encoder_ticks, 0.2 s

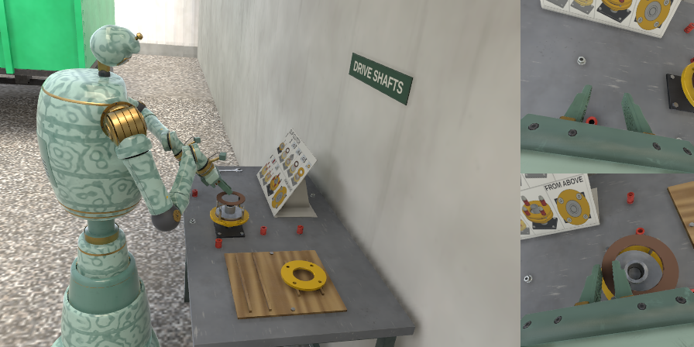R joints 18 18 -41 122 26 -120 -84, 450 -156 146, 67 -18 -71, -27 -96 -1, 18. L joints 59 37 -92 118 33 -77 -84, 452 74 112, 65 -26 -71, -37 -93 0, 49. Torso joints 425. Base. Camera -274 -1474 890, 50 77 -40, 85 -51 10
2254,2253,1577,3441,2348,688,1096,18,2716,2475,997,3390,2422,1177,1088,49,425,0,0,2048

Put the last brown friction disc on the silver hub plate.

2251,2265,1565,3431,2334,714,1100,0,2716,2474,997,3389,2422,1177,1088,49,425,0,0,2048
